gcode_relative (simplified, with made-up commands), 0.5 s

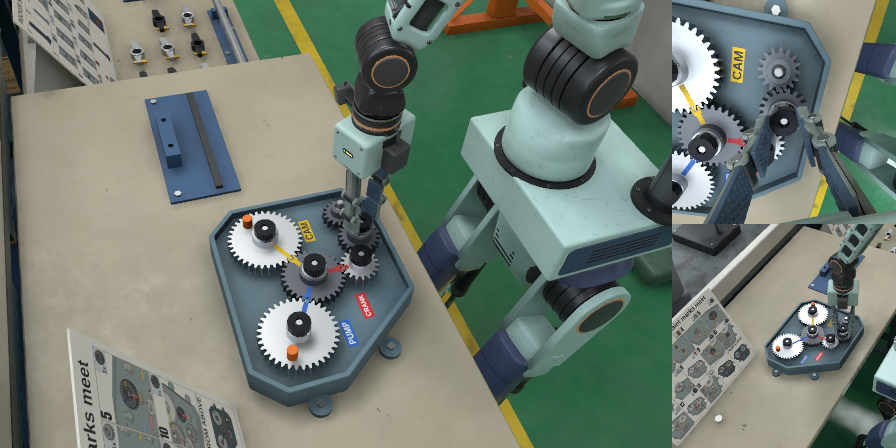R 299 -32 101, 0 0 -100, -91 -41 1, 31. Base. Camera 605 551 828, -27 -60 -75, -94 34 7

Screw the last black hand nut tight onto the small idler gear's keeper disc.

G91 G1 X0.0 Y0.0 Z0.0 A0.0 B0.0 C0.0 S18.2
